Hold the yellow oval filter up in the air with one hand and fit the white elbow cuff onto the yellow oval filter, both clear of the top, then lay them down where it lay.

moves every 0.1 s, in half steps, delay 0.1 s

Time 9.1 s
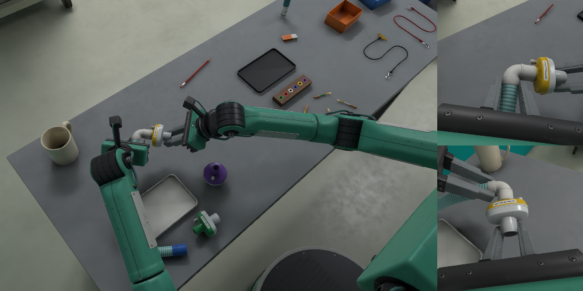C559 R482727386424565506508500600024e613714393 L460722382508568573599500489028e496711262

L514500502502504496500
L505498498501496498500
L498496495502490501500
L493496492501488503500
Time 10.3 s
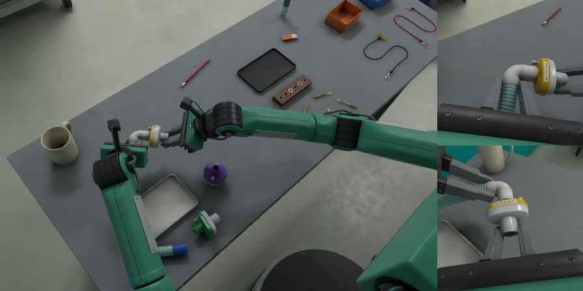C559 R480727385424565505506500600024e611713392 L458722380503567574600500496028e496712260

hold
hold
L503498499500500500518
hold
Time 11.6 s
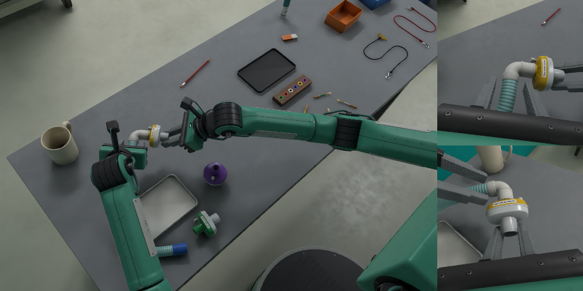C559 R480727385424565505507500600024e612714392 L457720377502567574600501497046e495711257

R514540507498508486500 L494458442500474500500
R518550508496510485500 L492466450502468501540
R516550508496510489500 L490472456502466501540e508506464
R510542507499506493500 L489474457502464501500
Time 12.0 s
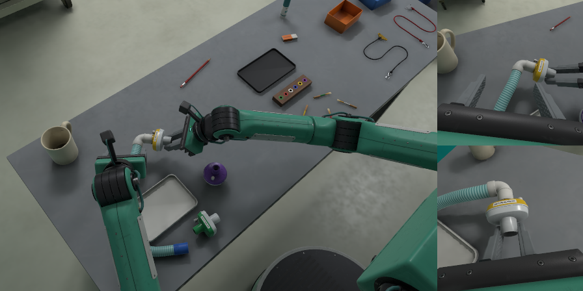C559 R482736387431571509513501599024e612715391 L456711365489567573599501515091e494709245

R505534503 L491476458502464501500
R504526500 L490476456502464501500
R504512500 L492478456502466501500
L492478461502470501500
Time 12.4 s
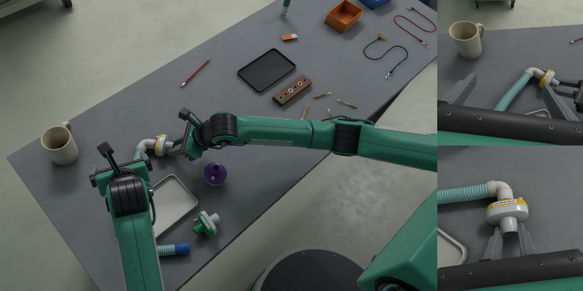C559 R483744388433574510516501599024e612716389 L453706356469566569591501541110e496710238

L494482471500476500500
L498488481500484500500
L501494489499492502500
L502496496
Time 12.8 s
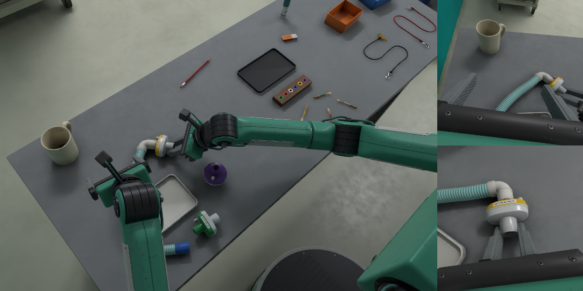C559 R483744388433574510516501599024e612717389 L451703349457565563582500557110e496710235

L503496499500500500500
hold
R503498499500500500528
L504498502
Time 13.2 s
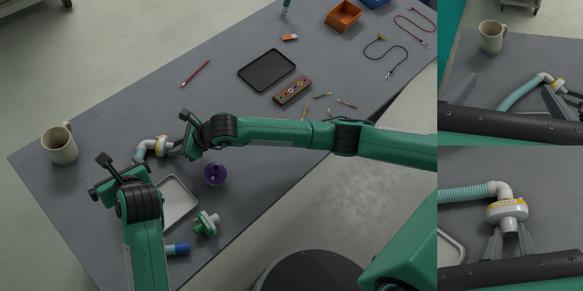C559 R483744388433574510516501599024e612717389 L451703348456565562582501557110e497710235

hold
hold
R504496500
R512484499
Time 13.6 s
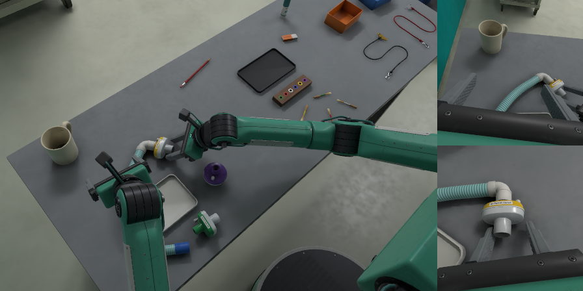C559 R483744388433574510516501599052e612717389 L451703349456565562582501557110e497710235

R523468498
R533452496501500503500
R540442494500500504540
R541432493501500507540
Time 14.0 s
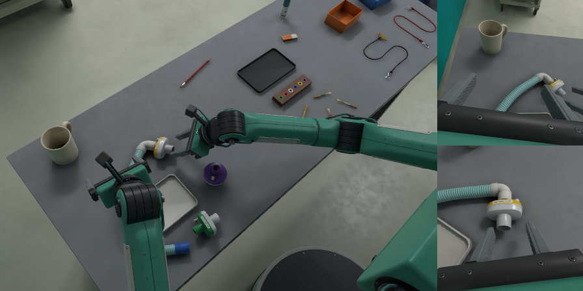C559 R487739387433573510516501599052e615717392 L451703349456565562582501557110e497710235

R543424494503500508540
R540420494502500510530e521502516
R537424495503500512500
R529442494502500510500
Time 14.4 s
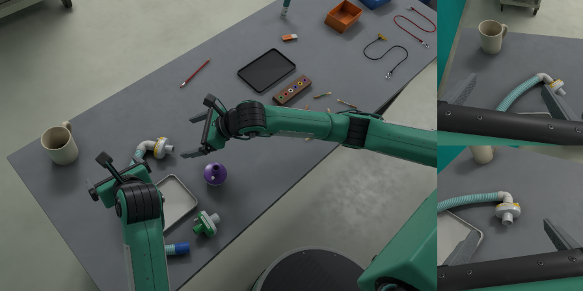C559 R497721386428568512516500599110e621717396 L451703349456565562582501557110e497710235

R520460496501500507500
R510478498500500504500
L503498499
hold
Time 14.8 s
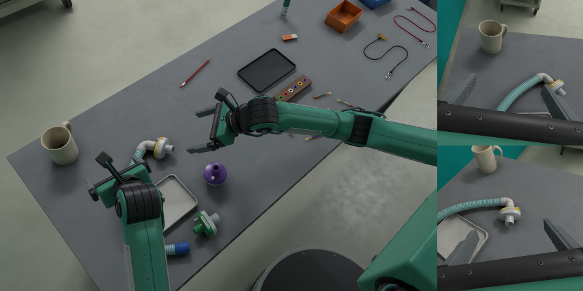C559 R500714385425564512516500599110e623718398 L451703349456565562582501557110e497710235

hold
hold
hold
hold
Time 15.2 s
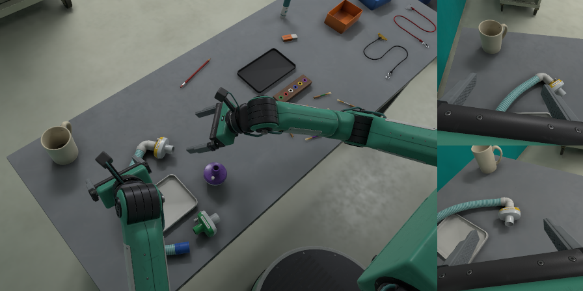C559 R500714385424564512516500599110e624718398 L451703349456565562582501557110e497710235

hold
hold
hold
hold
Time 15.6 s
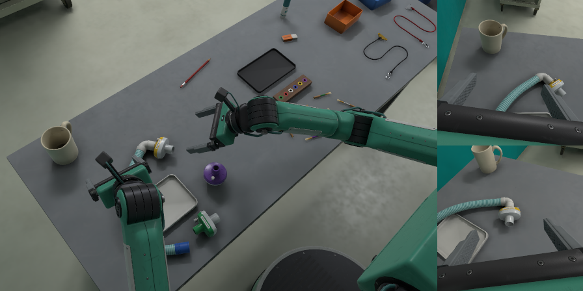C559 R500714385425564512516500599110e624718398 L451703349456565562582501557110e497710235

done
